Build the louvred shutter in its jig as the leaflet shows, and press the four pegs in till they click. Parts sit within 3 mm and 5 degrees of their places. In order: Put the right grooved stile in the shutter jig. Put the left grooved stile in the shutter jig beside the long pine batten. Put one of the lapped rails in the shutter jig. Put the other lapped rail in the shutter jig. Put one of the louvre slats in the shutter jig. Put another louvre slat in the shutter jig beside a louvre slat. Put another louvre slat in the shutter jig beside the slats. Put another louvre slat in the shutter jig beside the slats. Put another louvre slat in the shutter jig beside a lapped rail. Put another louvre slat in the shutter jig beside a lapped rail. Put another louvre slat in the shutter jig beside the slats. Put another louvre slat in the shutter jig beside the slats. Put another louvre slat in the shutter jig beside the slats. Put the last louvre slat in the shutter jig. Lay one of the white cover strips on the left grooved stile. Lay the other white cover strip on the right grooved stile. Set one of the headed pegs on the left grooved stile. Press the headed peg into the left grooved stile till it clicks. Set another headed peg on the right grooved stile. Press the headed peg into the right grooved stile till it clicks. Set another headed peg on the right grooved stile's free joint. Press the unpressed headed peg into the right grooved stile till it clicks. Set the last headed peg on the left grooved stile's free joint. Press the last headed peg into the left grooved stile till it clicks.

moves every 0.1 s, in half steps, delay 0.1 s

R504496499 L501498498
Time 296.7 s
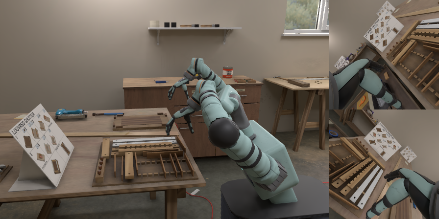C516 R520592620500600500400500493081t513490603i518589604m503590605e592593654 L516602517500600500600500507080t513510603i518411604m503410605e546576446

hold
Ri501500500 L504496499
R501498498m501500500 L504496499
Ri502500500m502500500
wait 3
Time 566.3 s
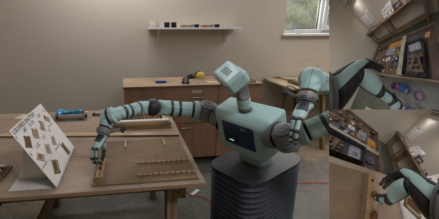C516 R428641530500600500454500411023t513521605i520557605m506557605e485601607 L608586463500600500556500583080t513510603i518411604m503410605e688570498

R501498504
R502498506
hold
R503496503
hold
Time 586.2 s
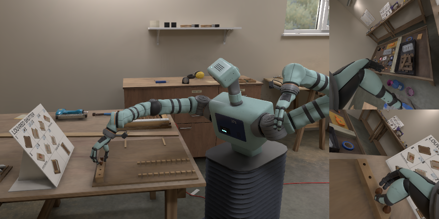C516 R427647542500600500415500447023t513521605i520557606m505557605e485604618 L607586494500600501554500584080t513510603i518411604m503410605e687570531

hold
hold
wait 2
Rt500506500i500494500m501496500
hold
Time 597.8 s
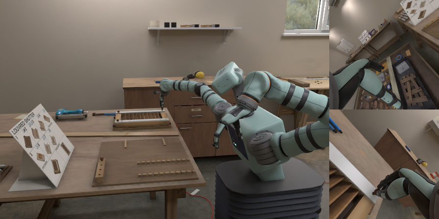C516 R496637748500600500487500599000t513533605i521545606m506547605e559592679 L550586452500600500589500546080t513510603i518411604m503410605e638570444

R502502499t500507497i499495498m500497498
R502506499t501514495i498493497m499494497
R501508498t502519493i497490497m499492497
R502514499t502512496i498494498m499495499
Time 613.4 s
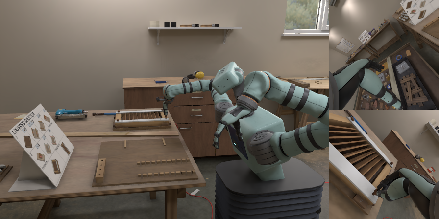C516 R503638697500600500487500599000t513533604i520544606m505545605e581586681 L550586452500600500589500546080t513510603i518411604m503410605e638570443

Rt500503499i500497499m500499499
R502502499t501509497i499494498m499496498
R502506499t501510497i498494498
R501510498t500503499i499497499m500499500
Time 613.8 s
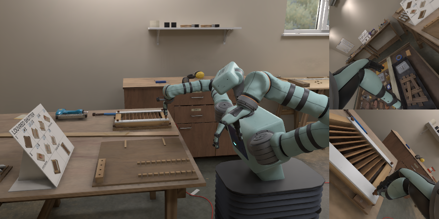C516 R503638697500600500487500599000t513535604i520542605m505542604e581586681 L550586452500600500589500546080t513510603i518411604m503410605e638570443

R502514499t501506498i499496499m500498500
R501518502
R501522502m500499500
R501524502
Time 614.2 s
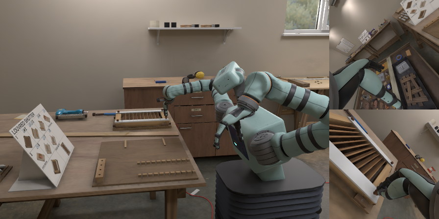C516 R503639697500600500487500599000t513535604i520540605m505540604e580586681 L550586451500600501589500546080t513510603i518411604m503410605e637570443

R501522502
R502520501
R502520501
hold
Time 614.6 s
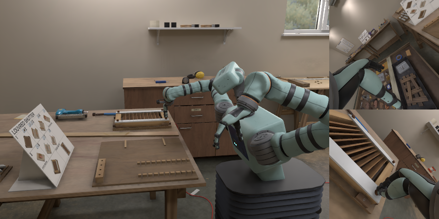C516 R503642697500600500487500599000t513535604i520540605m505540604e580586681 L550586451500600501589500546080t513510603i518411604m503410605e637570443

R501518502e494508502
Re494508502
hold
R501516502i499498499
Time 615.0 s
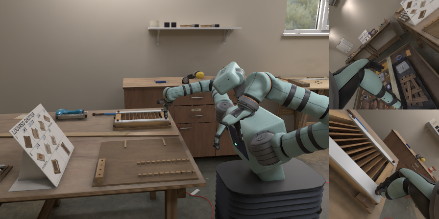C516 R503642697500600500487500599000t513536604i520540605m505541603e580587681 L550586451500600501589500546080t513510603i518411604m503410605e637570443

R501504502t500498500i500505501m501506502
R502486501t500485501i501517502m501518503
R511456503t500476501i501525501m501522502
R526428503t500479500i501523500m500521500
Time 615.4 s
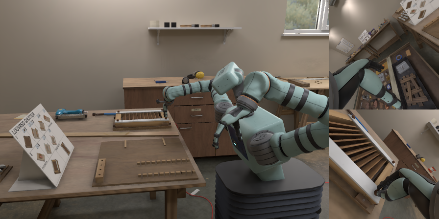C516 R503641697500600500487500599001t512532604i520545606m506547605e580587681 L550586452500600500589500546080t513510603i518411604m503410605e637570443

R551422503t500487499i499515498e543498498
R568428506e559502496
R575440510e564502492
R574452511i500501500e561502489
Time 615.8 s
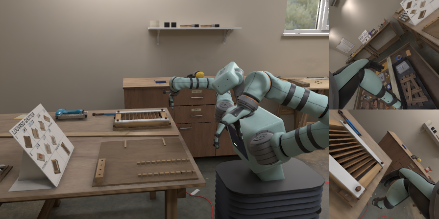C516 R515624698499600500487500599043t512511604i520568605m506568605e591586680 L550586452500600500589500546080t513510603i518411604m503410605e638570444

R556464507
R537476504
R517488501
R506496500
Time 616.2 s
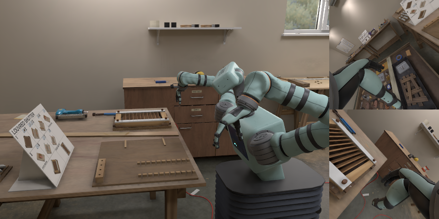C516 R525617700500600500487500599045t512511604i520568605m506568605e602587678 L550586452500600500589500546080t513510603i518411604m503410605e637570443

hold
hold
hold
hold
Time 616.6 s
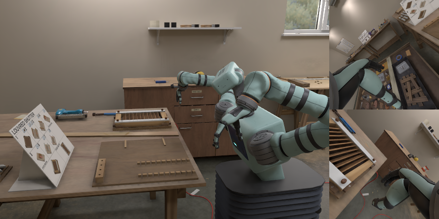C516 R525617700500600500487500599045t512511604i520568605m506568605e603587678 L550586452500600500589500546080t513510603i518411604m503410605e637570443

hold
hold
hold
hold
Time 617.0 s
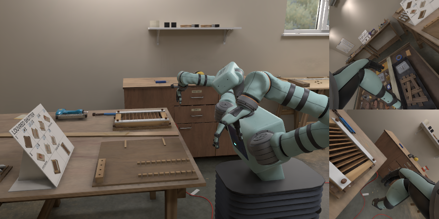C516 R525617700500600500487500599045t512511604i520568605m506568605e603587678 L550586452500600500589500546080t513510603i518411604m503410605e637570443

done
